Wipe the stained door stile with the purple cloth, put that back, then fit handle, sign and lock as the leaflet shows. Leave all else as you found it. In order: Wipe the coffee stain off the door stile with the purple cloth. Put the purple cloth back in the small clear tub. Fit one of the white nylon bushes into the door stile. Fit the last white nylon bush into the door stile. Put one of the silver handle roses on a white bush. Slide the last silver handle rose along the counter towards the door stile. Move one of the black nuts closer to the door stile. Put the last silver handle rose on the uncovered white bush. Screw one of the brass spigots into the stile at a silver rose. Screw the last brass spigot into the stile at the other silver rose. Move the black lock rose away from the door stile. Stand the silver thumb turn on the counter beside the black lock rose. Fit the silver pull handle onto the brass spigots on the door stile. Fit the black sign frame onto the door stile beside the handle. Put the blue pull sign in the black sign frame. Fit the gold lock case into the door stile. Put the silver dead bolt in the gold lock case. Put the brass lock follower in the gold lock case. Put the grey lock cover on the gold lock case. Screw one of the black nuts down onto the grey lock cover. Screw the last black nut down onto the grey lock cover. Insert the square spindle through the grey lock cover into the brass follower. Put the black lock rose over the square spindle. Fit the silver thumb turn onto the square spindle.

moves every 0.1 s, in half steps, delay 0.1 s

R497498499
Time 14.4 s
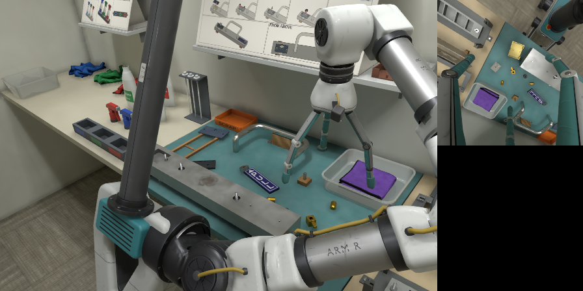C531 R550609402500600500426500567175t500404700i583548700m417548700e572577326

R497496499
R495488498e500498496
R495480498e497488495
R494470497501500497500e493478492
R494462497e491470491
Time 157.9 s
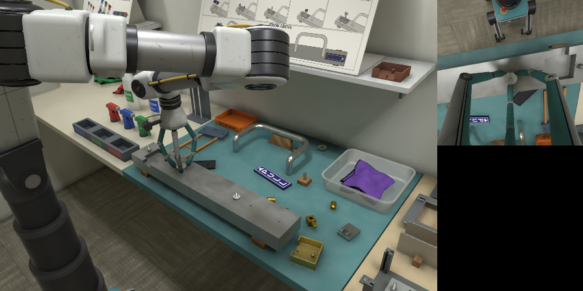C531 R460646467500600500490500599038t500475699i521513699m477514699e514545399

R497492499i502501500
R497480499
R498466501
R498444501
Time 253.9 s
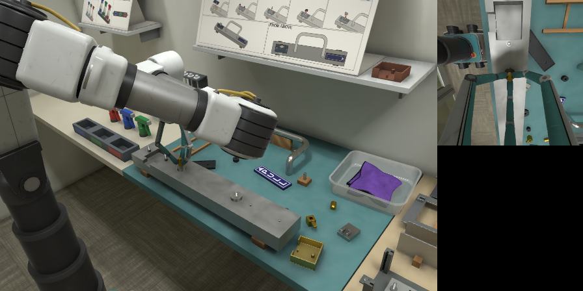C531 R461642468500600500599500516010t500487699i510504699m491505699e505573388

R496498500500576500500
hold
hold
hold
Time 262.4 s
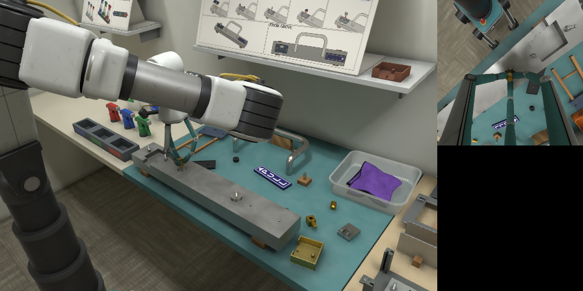C531 R461642468500600500558500581009t500488698i509506699m491506698e507568389

R496496497500640500500
R495496498500640500500e482536487
R495496498499640498500
R496494500499616498500
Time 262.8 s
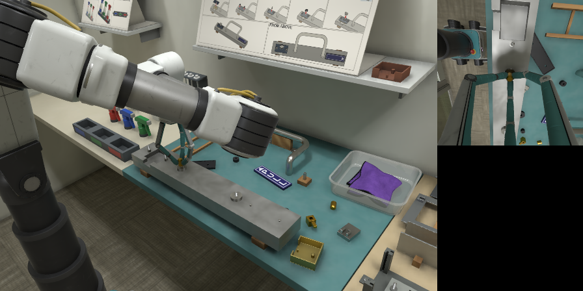C531 R461642468500600500597500525009t500488698i509506699m491506698e505573388

R496494500500574500500
hold
hold
hold
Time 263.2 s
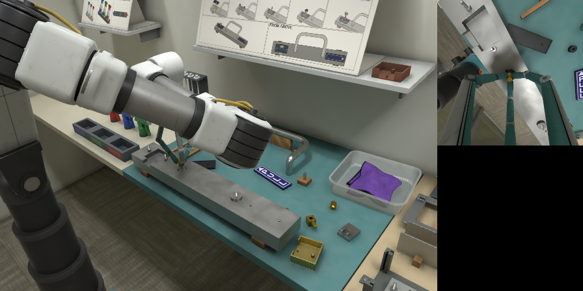C531 R461642468500600500597500474009t500488698i509506699m491506698e502577387

hold
Rt500510497i486491494m512490495
R496496500t500503499i495497498m504497498
Rt500499500i501500500m499500500
Rt500499500i501501500m499500500
Rt500498500i501500500m499500500
Rt500498500i502500500m499501500
Rt500498500i502501500m498501500
Rt500500499m499500499
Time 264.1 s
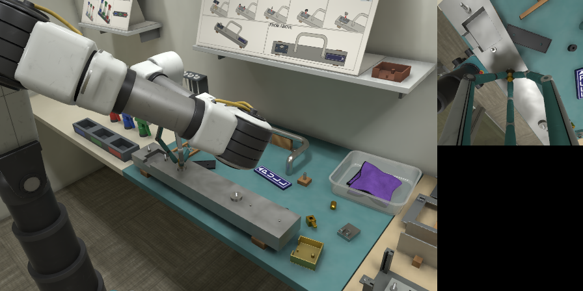C531 R461642468500600500596500474016t500485698i512507699m488508699e502578387

Rt500500499i502501500m498501500
Rt500499501i503501500m497501500
R497498499499492498500t500497502m497501501
R497498499499456498500i502501500
R498498501500414500500
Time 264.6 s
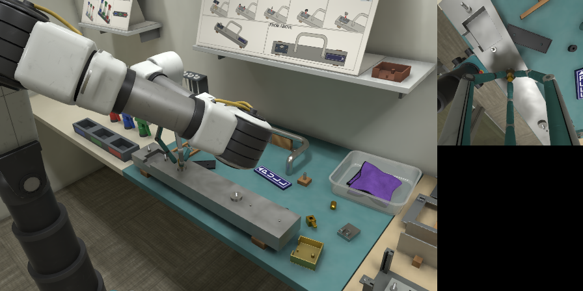C531 R461642468500600500597500476022t500482699i515509699m485509699e502578387

R498498501500382500500t500499500e525458504
R498498501500366500500m499500500
R497498499500362500500
R496498500500360500500
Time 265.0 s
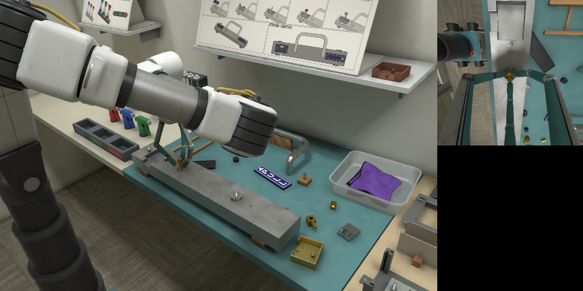C531 R461642468500600500588500548024t500481699i516509699m484509699e506571389

R497498499500360500500
R497498499500360500500e520456507
R497498499498360501500
R498496501498360501500
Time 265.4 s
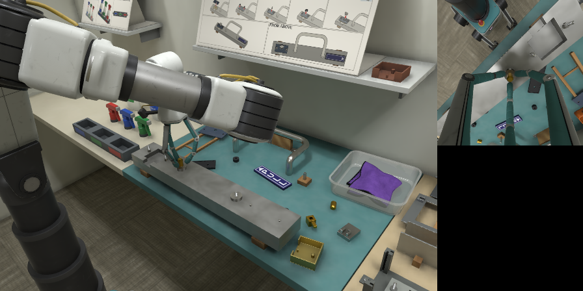C531 R461642468501600500537500593025t500481699i516509699m484509699e508566390

R497498499500360500500
R497498499500360500500
R497498499500362500500e513460507
R497498499500362500500
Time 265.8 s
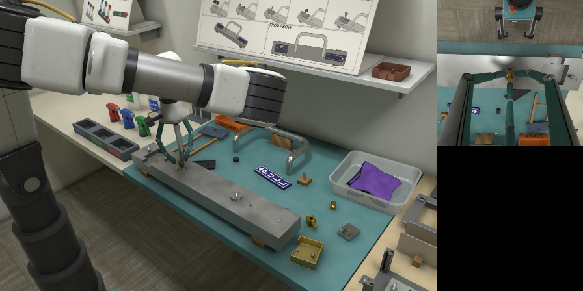C531 R461642468500600500451500587025t500481699i516509699m484509699e511559393

R498498501500360500500
R497498499500360500500
R497498499500360500500
R497496499500360500500e508460511
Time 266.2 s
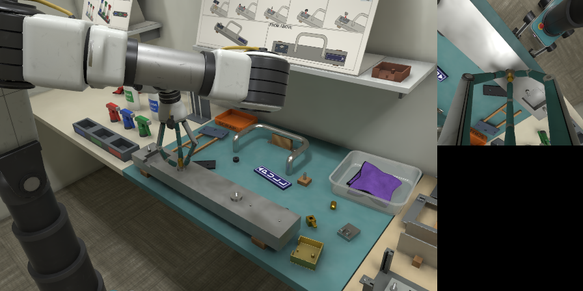C531 R461642468500600500404500526025t500481699i516509699m484509699e512553395

R498498501500360500500
R498498501500360500500
R497498499500360500500
R497496499500360500500
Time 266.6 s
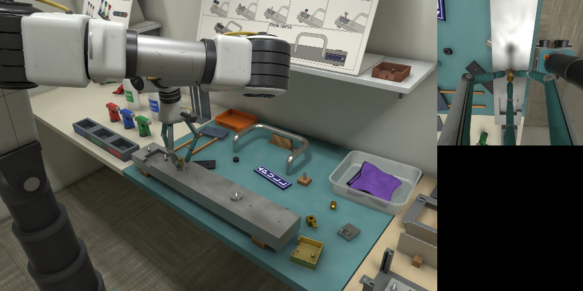C531 R461642468500600500414500450025t500481699i516509699m484509699e514547397

R496498500500360500500e505460513
R496498500500360500500
R498498501500360500500
R497498499500360500500
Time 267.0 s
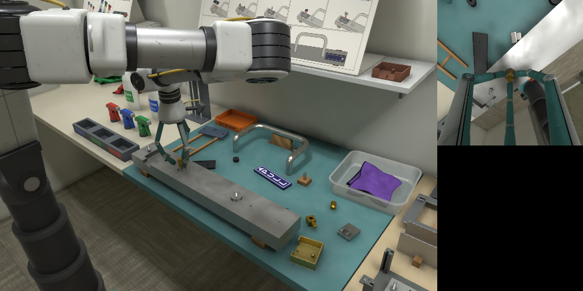C531 R461642468500600500466500406025t500481699i516509699m484509699e514542399

R497498499500360500500
R497498499500368500500
R498496501500404500500
hold
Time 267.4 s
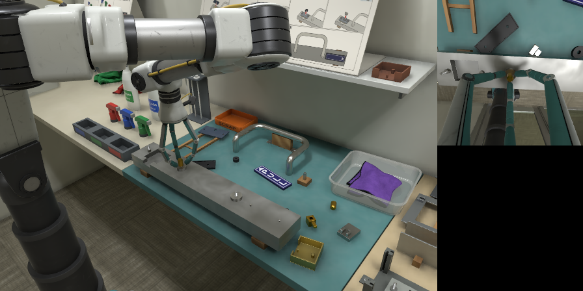C531 R461642468500600500546500411025t500481699i516509699m484509699e514536402

hold
hold
hold
hold
Rt500505500i496498500m504498500
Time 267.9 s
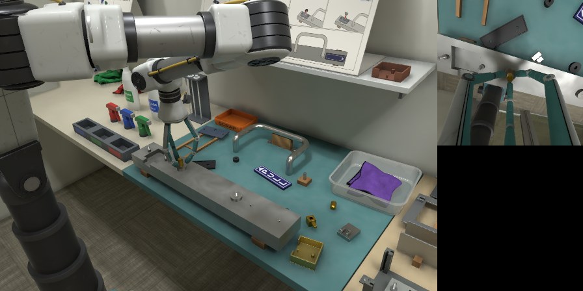C531 R461642468500600500554500416025t500481699i516509699m484509699e514535402

R497500499
Rt500505500i496498500m504498500
Rt500501500i500499500m501500500
Rt500505498i494496498m507496498
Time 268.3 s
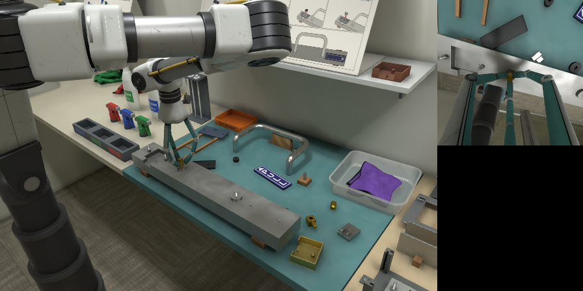C531 R461642468500600500554500416013t500487699i512506699m489507699e514535402

Rt500511496i487492495m514492495
Rt500517494i480489491m520488491
Ri481489492
R497498499502522499500
R497496499502564499500e501510490
R497496499500604500500
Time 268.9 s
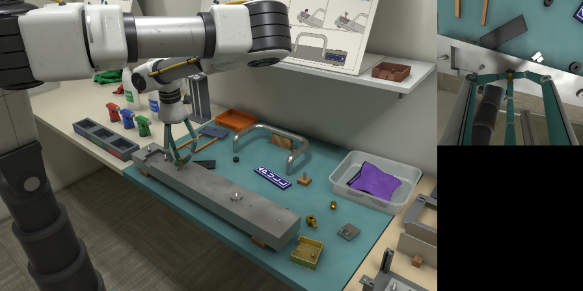C531 R461642468500600500549500413009t500489699i509506698m491506699e514536402

R498496501500628500500
R498496501500638500500
R498496501499640498500
R497496499499640498500
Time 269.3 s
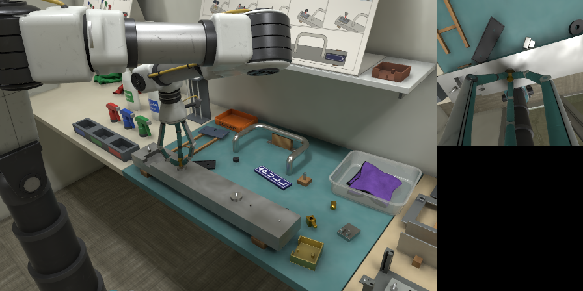C531 R461642468500600500481500402009t500489698i510506698m491507699e514541400

R497496499499640498500t500514495m517487492
R497496499500640500500e498530480
R497496499502640499500
R498496501500640500500
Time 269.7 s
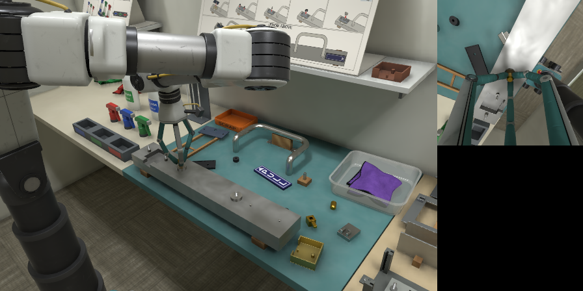C531 R461642468500600500417500445009t500489699i509506698m491506699e514547397

R498496501500640500500
R498496501500640500500
R497496499499640498500i483488492m516487492
R497496499499640498500e494530485
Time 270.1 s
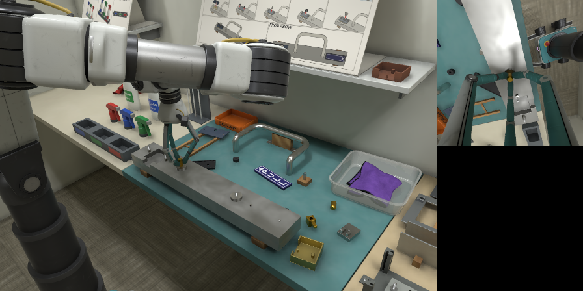C531 R461642468500600500401500511009t500489698i510506699m491506699e513552395

R497496499499640498500
R497496499500640500500
R497496499500640500500
R497496499500640500500
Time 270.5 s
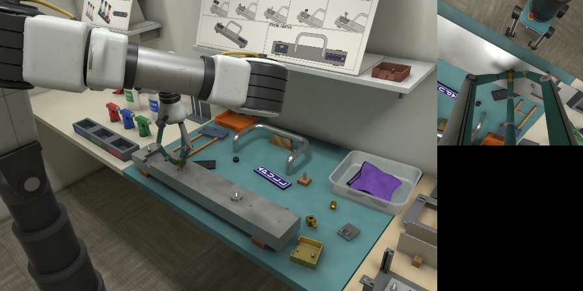C531 R461642468500600500438500578010t500489699i510505699m491506699e511557393

R497496499499640498500m515486492e490532485
R497496499499640498500
R497496499500640500500
R497496499502640499500
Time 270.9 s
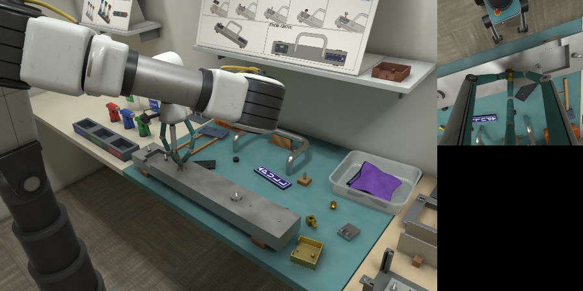C531 R461642468500600500522500598010t500489699i510505699m491506699e509565391

R497496499502640499500e486536483
R497496499499640498500
R497496499500640500500
R497496499500640500500e482536487
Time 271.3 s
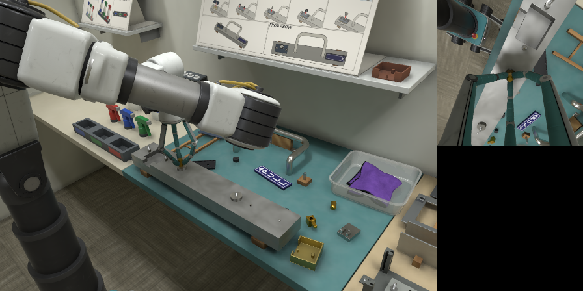C531 R461642468500600500579500561010t500489699i510505699m491506699e507570389

R496496500500640500500
R496496500499616498500
R496496500499574498500
hold
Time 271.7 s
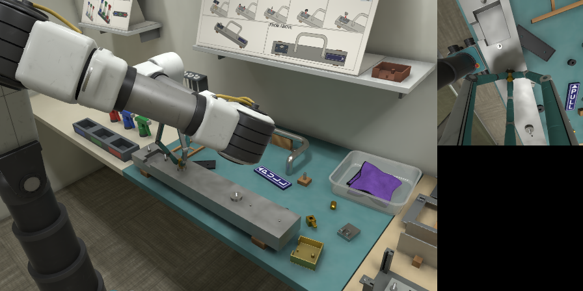C531 R461642468500600500598500482010t500489699i510505699m491506699e503577387

hold
hold
hold
Ri483489492m515485492
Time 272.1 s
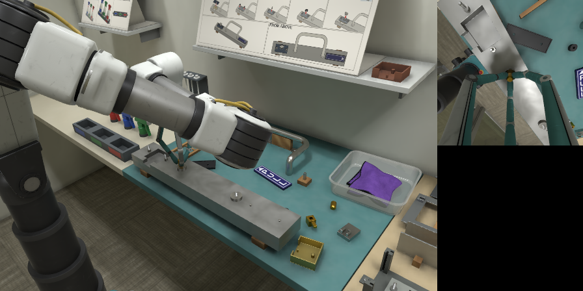C531 R461642468500600500596500474010t500489699i510505699m490506699e502578387

hold
Rt500507498i491494497m508492497
R497496499t500501500i500499500m500501500
Rt500499500i501500500m499501500
Rt500498500i501501500
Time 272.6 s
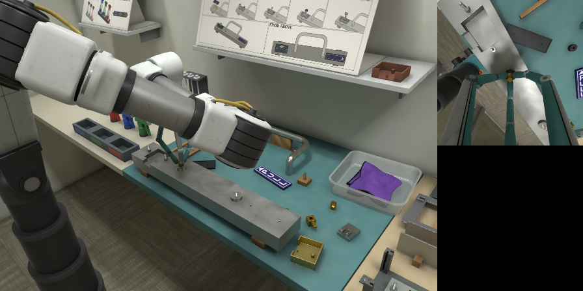C531 R461642468500600500597500474013t500487699i511506699m489507699e502578388

Rt500498499i501501499m499500499
Rt500498500i502501500m498501500
Rt500497500i503501500m497501500
Ri503501500m497501500
Rt500498500i502501500m497501500
Rt500498500i502501500
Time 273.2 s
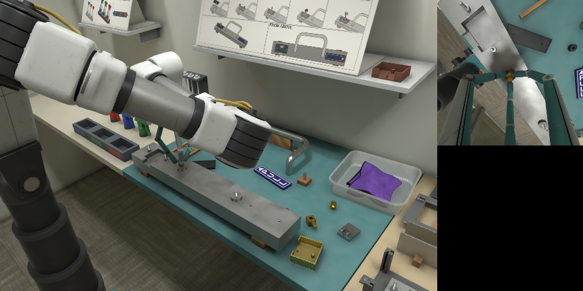C531 R461642468500600500597500474021t500483699i515508699m485508699e502578388

R498498501500476500500m499501501
R498498501500434500500t500499501
R498498501500396500500e523462504
R497498499500372500500
R497498499500364500500
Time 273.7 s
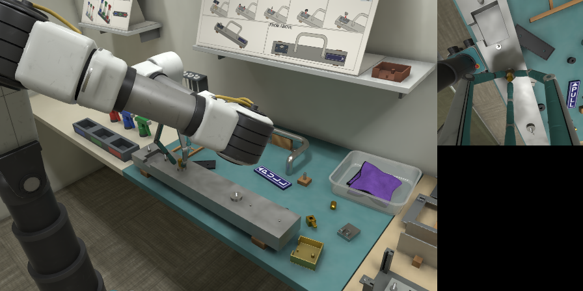C531 R461642468500600500599500511024t500481700i516509699m484509700e505573389

R497498499501362502500
R497498499501360502500
R497498499500360500500e520456507
R497498499500360500500
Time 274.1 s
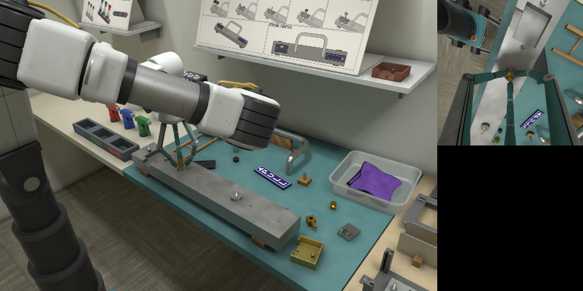C531 R461642468500600500570500571024t500481700i516509699m484509700e507569389

R497498499500360500500
R497498499498360501500
R497496499500360500500
R497498499500360500500e513458511
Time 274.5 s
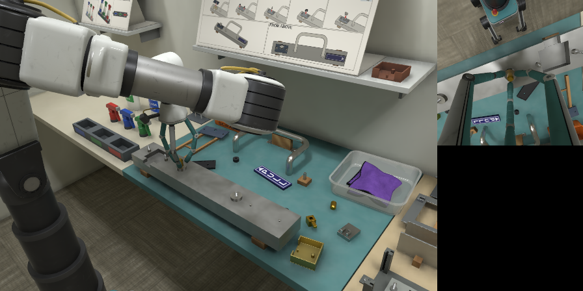C531 R461642468500600500488500599024t500481700i516509699m484509700e510561392

R496498502500360500500
R498498501500360500500
R498498501500360500500
R497498499500362500500
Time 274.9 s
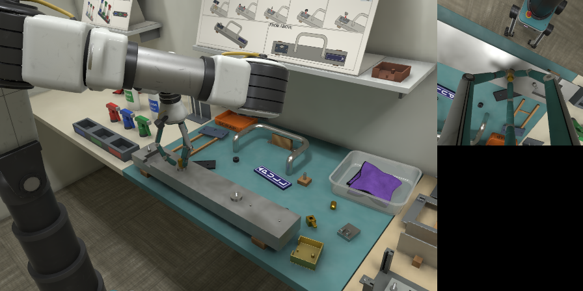C531 R461642468500600500421500561024t500481700i516509699m484509700e512554394

R497498499500362500500
R497498499500360500500e508460511
R498496501500360500500
R497496499500360500500
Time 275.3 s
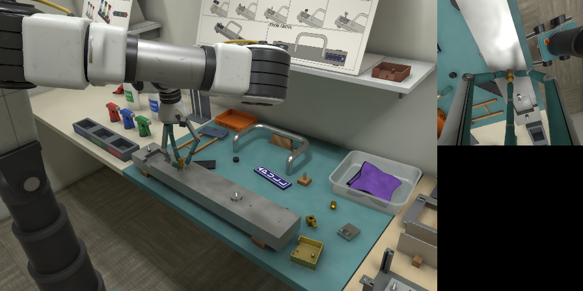C531 R461642468500600500400500497024t500481700i516509699m484509700e513550396

R497498499500360500500
R496498500500360500500
R497498499500360500500e503462514
R497498499500360500500
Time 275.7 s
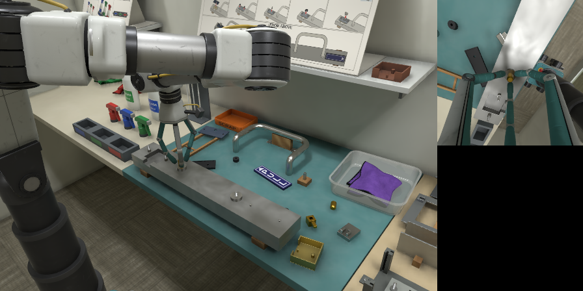C531 R461642468500600500432500427024t500481700i516509699m484509700e514544398

R497498499500360500500
R497498499500360500500
R497498499500360500500
R497498499500384500500
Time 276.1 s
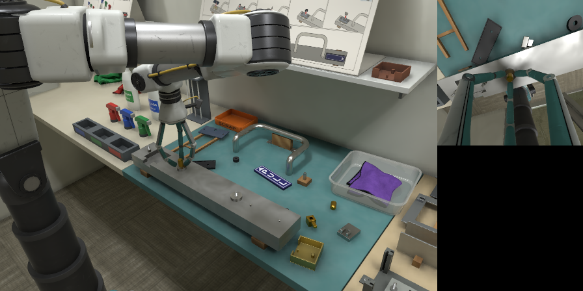C531 R461642468500600500514500401024t500481700i516509699m484509700e514537402

R498496501500426500500
hold
hold
hold
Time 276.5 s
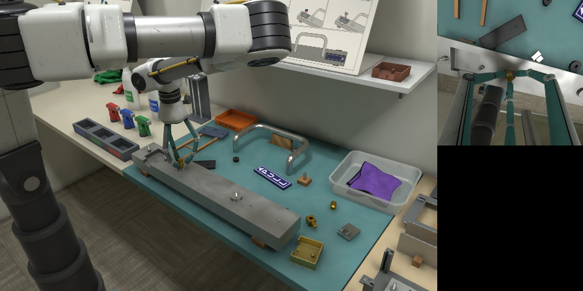C531 R461642468500600500554500416024t500481700i516509699m484509700e514535403

hold
Rt500504500i498500501m503498500
R497500499t500506500i497499501m505497500
Rt500506500i496498501
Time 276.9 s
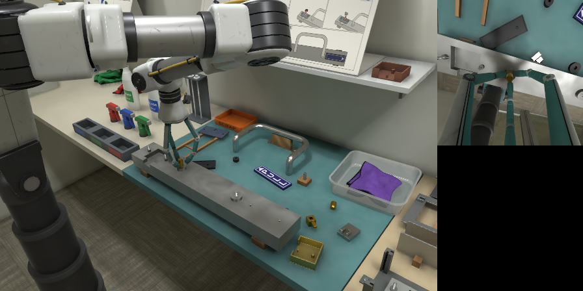C531 R461642468500600500554500416021t500484700i516509700m486508700e514535403

Ri495497500m503498500
Rt500505498i494496498m506496498
Rt500510496i489493495m512493495
R497498499500506500500t500508497i492495496m510494496
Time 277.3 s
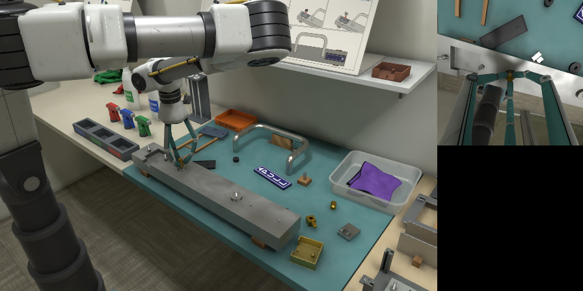C531 R461642468500600500554500416011t500488699i510506699m490506699e514535403

R497498499500544500500t500507498i494497497m507495497e502504492
R497498499500586500500
R497498499502620499500m507494497
R498496501502634499500t500508497i493496497m508493496
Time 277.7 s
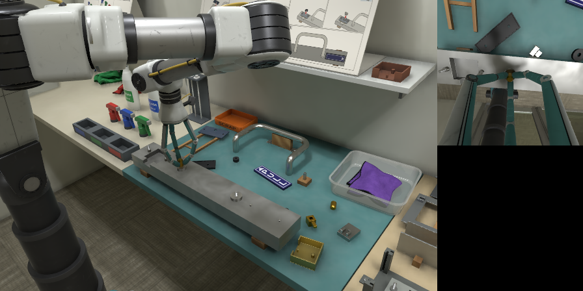C531 R461642468500600500519500402011t500488699i510506699m490507699e514537401

R498496501500638500500t500509497i492495497m509493496
R498496501500640500500t500510496i490494496m511491495
R498496501499640498500t500512496i487493495m513490494
R497498499499640498500m513489494e499528485
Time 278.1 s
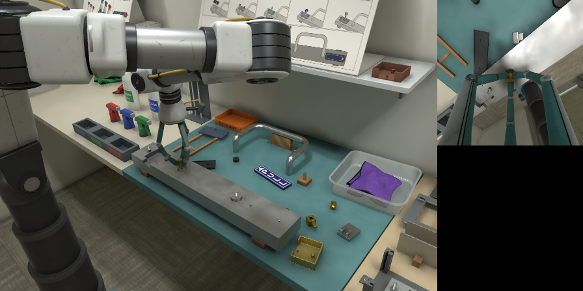C531 R461642468500600500453500412010t500489699i510506699m491507699e514542399

R497496499499640498500t500512496i486492494m514488493
R498496501500640500500i487492495
R498496501500640500500
R498496501500640500500
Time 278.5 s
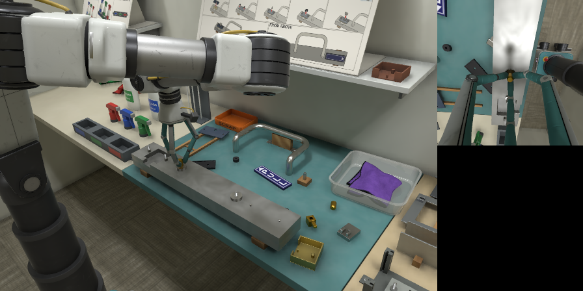C531 R461643468500600500402500481010t500489699i510506699m491507699e513549396

R497496499499640498500
R497496499499640498500t500510497i488492495m512488494
R497496499499640498500e493532483
R499496498500640500500
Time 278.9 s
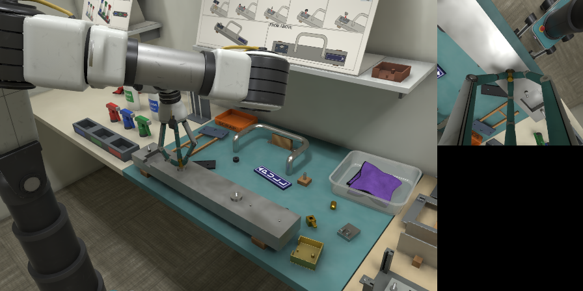C531 R461642468500600500413500549010t500489699i510506699m491507699e512554395

R499496498502640499500
R497496499502640499500t500510496i489494495m510489494
R497496499500640500500t500509497i490494496m510489495e490532485
R498496501500640500500m509489495
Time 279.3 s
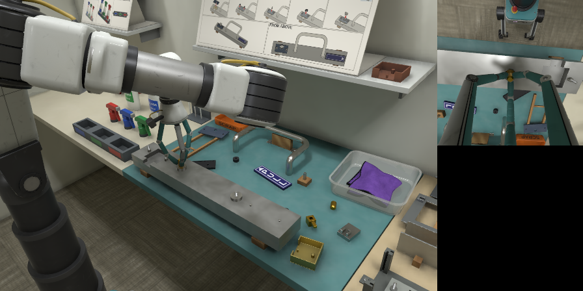C531 R461643468500600500473500596010t500489699i510506699m491507699e511560392

R498496501500640500500i488493495m510488494
R497496499499640498500
R497496499499640498500e486534487
R497496499500640500500
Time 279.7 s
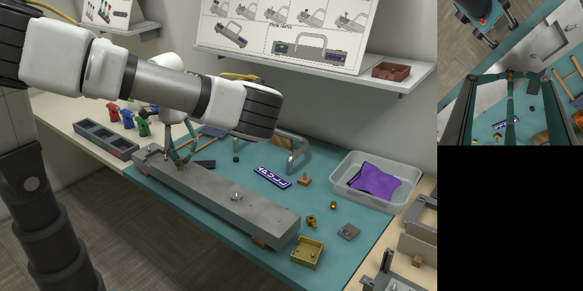C531 R461643468500600500558500581010t500488699i510506699m491506699e508567390

R497496499500640500500
R497496499500640500500t500511496i489494496m510490495
R497496499499640498500e482538487
R497496499499632498500
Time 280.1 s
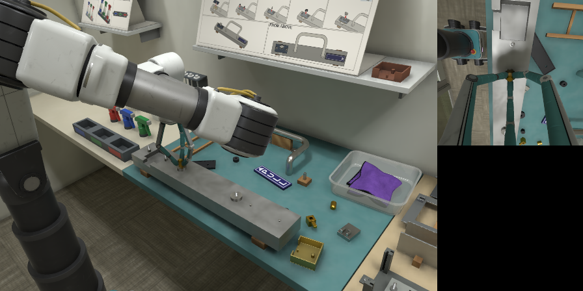C531 R461643468500600500599501516010t500488699i510506699m491506699e504574388

R497496499499596498500
hold
R497496499502520499500
hold
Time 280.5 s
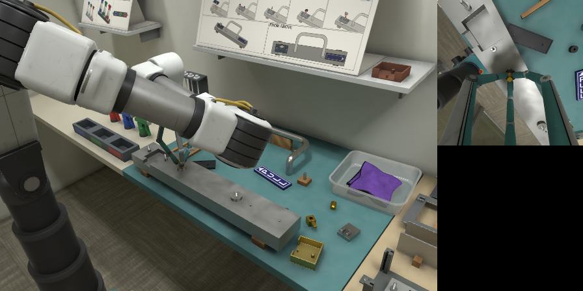C531 R461643468500600500597500474010t500488699i510506699m490506699e502578387

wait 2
Rt500505498i495497498m505494498
R496496502t500501500i500500501m500500501
Rt500499500i501501500m499500500
Rt500499500i501501500m499501500
Rt500498500i502501499m499500499
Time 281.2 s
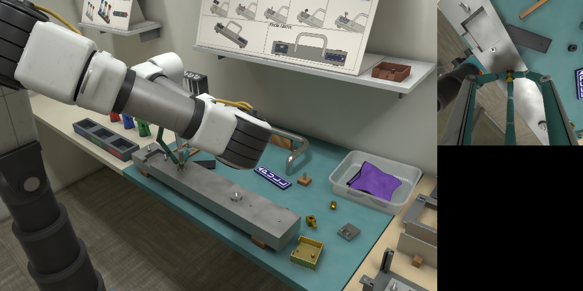C531 R461642468500600500596500474014t500486699i511507699m489508700e502578387

Rt500497500i502501500m498501499
Rt500496500i504502500m496502499
Rm496502500
Rt500498500i503501500m497501501
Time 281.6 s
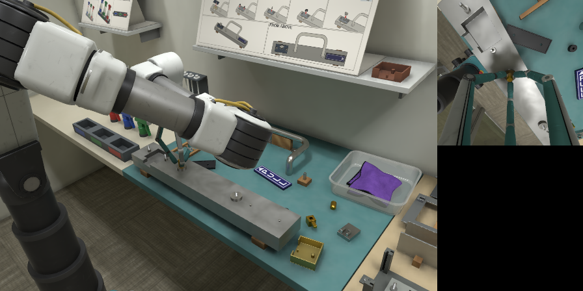C531 R461642468500600500596500474022t500482699i515509699m485509699e502578387

hold
R497498499500476500500
R497498499500434500500i500501500
R497498499500396500500e522464506
R498498501500372500500
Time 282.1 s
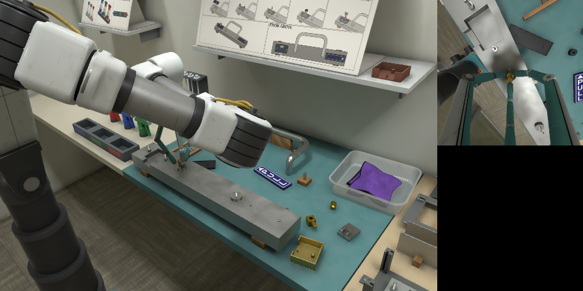C531 R461642468500600500600500493025t500481699i516509699m483510700e504575388

R497498499500364500500
R497498499500362500500
R497498499500360500500e520456507
R497498499500360500500
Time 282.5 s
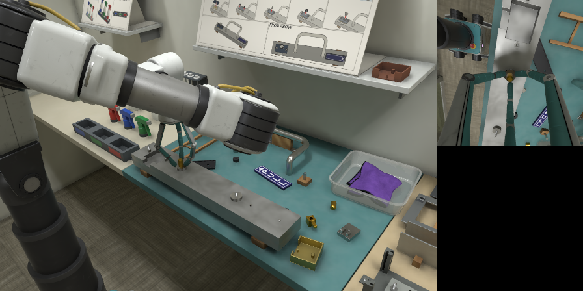C531 R461642468500600500583500556025t500481699i516510699m483510700e506570389

R498498501500360500500
R497498499500360500500
R497498499500360500500e516458509
R497498499500360500500
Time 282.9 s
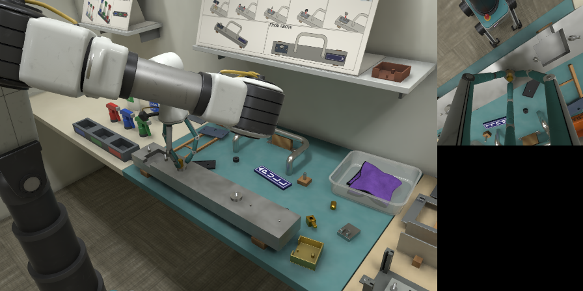C531 R461643468500600500508500600025t500481699i516510699m483510700e510562391

R498496501500360500500
R498496501500360500500
R497496499500360500500
R497498499500360500500e510460510
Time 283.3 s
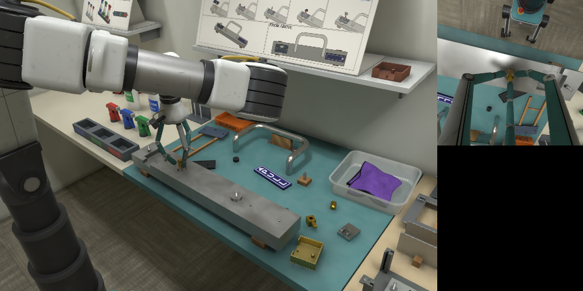C531 R461642468500600500442500582025t500481699i516510699m483510700e511557393

R497498499500360500500
R497498499500360500500
R497498499500362500500
R497498499500362500500
